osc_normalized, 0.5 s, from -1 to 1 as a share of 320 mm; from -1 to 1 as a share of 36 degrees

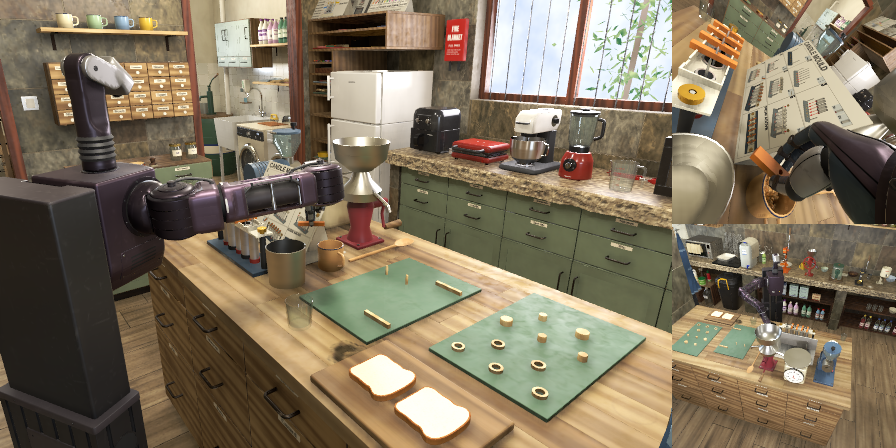R 613 -183 1071, 0 0 -100, 89 46 0, 10, tips 12 27 104, 20 50 105, 5 49 106, -8 36 47, -18 35 43. Base. Camera -602 -785 1537, 87 37 -33, 39 -92 -1

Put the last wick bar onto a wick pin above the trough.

[-0.049, 0.399, 0.125, 0.002, 0.000, 0.606, 1.00, 0.000, 0.000, 0.000, 0.000, 0.000, 0.000, 0.000, 0.000, 0.000, 0.000, 0.000, 0.000, 0.000, 0.000, 0.000, 0.000, 0.000, 0.000]
